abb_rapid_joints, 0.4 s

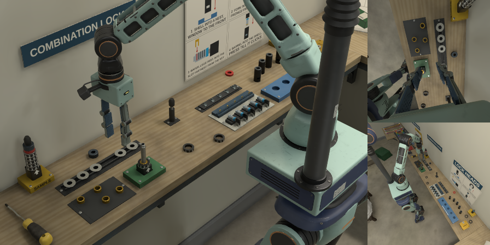R joints -23 32 23 98 -16 53 -44, 417 323 153, 0 -1 -100, 99 12 -1, 48. Torso joints 418. Base. Camera -614 1102 1154, 56 -57 -60, -71 -71 0
MoveAbsJ [-22.7,32.4,23.1,98.1,-15.6,53.3,-44.5], vmax, fine, tool0;
g_MoveTo 48.3;
Set_torso [417.5];
Set_base [0.0,0.0,0.0];

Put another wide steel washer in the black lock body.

MoveAbsJ [-25.4,44.6,20.3,83.9,-17.7,54.7,-42.8], vmax, fine, tool0;
